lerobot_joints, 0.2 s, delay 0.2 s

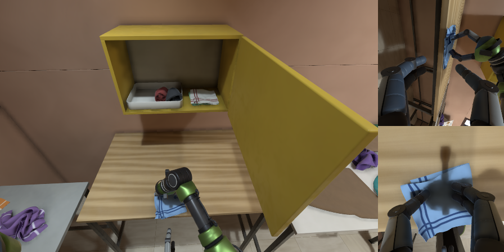R joints -39 20 87 27 -79 113, 512 162 801, 24 -1 -97, 20 -98 6, 41, tips 0 -30 146, 12 28 147, -12 28 147. L joints -83 -31 100 70 100 109, 329 119 801, 94 16 -30, 30 5 95, 57, tips 0 37 145, 12 -36 146, -12 -37 146. Torso joints 558. Base. Head 7 39. Camera 117 12 1575, 77 10 -63, 13 -99 0
{"right_j1.pos": -38.8, "right_j2.pos": 19.8, "right_j3.pos": 86.8, "right_j4.pos": 27.2, "right_j5.pos": -78.7, "right_j6.pos": 113.2, "right_grip.pos": 32, "right_thumb_x.pos": 0.0, "right_thumb_y.pos": -29.6, "right_thumb_z.pos": 145.7, "right_index_x.pos": 11.5, "right_index_y.pos": 27.8, "right_index_z.pos": 146.7, "right_middle_x.pos": -11.5, "right_middle_y.pos": 28.2, "right_middle_z.pos": 146.8, "left_j1.pos": -83.3, "left_j2.pos": -31.3, "left_j3.pos": 100.1, "left_j4.pos": 69.8, "left_j5.pos": 100.5, "left_j6.pos": 108.8, "left_grip.pos": 45, "left_thumb_x.pos": 0.0, "left_thumb_y.pos": 37.4, "left_thumb_z.pos": 145.4, "left_index_x.pos": 11.5, "left_index_y.pos": -36.4, "left_index_z.pos": 146.3, "left_middle_x.pos": -11.5, "left_middle_y.pos": -36.6, "left_middle_z.pos": 146.4, "t1.pos": 558.2, "forward.pos": 0.0, "left.pos": 0.0, "turn_left.pos": 0.0, "pan.pos": 7.3, "tilt.pos": 39.0}

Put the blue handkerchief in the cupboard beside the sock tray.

{"right_j1.pos": -38.7, "right_j2.pos": 19.0, "right_j3.pos": 87.9, "right_j4.pos": 27.5, "right_j5.pos": -79.8, "right_j6.pos": 114.4, "right_grip.pos": 32, "right_thumb_x.pos": 0.0, "right_thumb_y.pos": -28.9, "right_thumb_z.pos": 145.7, "right_index_x.pos": 11.5, "right_index_y.pos": 27.9, "right_index_z.pos": 146.6, "right_middle_x.pos": -11.5, "right_middle_y.pos": 28.0, "right_middle_z.pos": 147.0, "left_j1.pos": -83.3, "left_j2.pos": -31.3, "left_j3.pos": 100.1, "left_j4.pos": 69.8, "left_j5.pos": 100.5, "left_j6.pos": 108.8, "left_grip.pos": 45, "left_thumb_x.pos": 0.0, "left_thumb_y.pos": 37.2, "left_thumb_z.pos": 145.3, "left_index_x.pos": 11.5, "left_index_y.pos": -36.6, "left_index_z.pos": 146.6, "left_middle_x.pos": -11.5, "left_middle_y.pos": -36.2, "left_middle_z.pos": 146.3, "t1.pos": 558.2, "forward.pos": 0.2, "left.pos": 0.0, "turn_left.pos": 0.0, "pan.pos": 7.3, "tilt.pos": 39.0}
